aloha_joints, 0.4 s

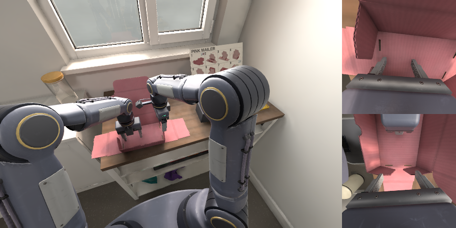R joints -44 32 -32 93 -4 63 -77, 463 -107 848, 2 0 -100, 100 6 2, 90. L joints -32 41 -11 93 -14 56 29, 469 48 775, 0 0 -100, -3 -100 0, 69. Torso joints 343. Base. Head -18 47. Camera 45 -25 1357, 65 -21 -73, -31 -95 0
[-0.551, 0.713, -0.196, 1.619, -0.238, 0.969, 0.510, 0.63, -0.760, 0.553, -0.566, 1.632, -0.063, 1.097, -1.349, 0.81, 0.343, 0.000, 0.000, 0.000, -0.314, 0.819]

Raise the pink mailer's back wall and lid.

[-0.549, 0.726, -0.199, 1.621, -0.240, 0.959, 0.514, 0.63, -0.737, 0.582, -0.557, 1.635, -0.051, 1.079, -1.362, 0.37, 0.342, 0.000, 0.000, 0.000, -0.311, 0.819]
